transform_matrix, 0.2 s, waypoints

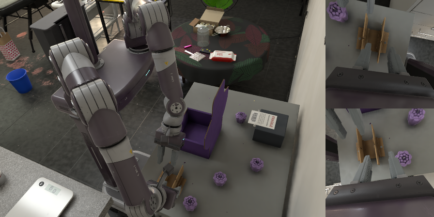R 408 -288 94, 1 64 -77, 100 -1 1, 40. L 350 -198 89, 0 -45 -89, -100 0 0, 40. Base. Camera 632 -629 868, -37 60 -70, 89 44 -10
right matrix: 0.003 1.000 0.011 0.408 0.772 -0.009 0.636 -0.288 0.636 0.006 -0.772 0.094; gripper: 0.040
left matrix: 0.000 -1.000 -0.003 0.350 -0.895 0.001 -0.446 -0.198 0.446 0.003 -0.895 0.089; gripper: 0.040
base: 0.000 0.000 0.000

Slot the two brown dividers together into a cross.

right matrix: -0.003 1.000 0.004 0.406 0.771 -0.001 0.637 -0.284 0.637 0.005 -0.771 0.090
left matrix: 0.000 -1.000 -0.003 0.349 -0.895 0.001 -0.447 -0.199 0.447 0.003 -0.895 0.084; gripper: 0.036
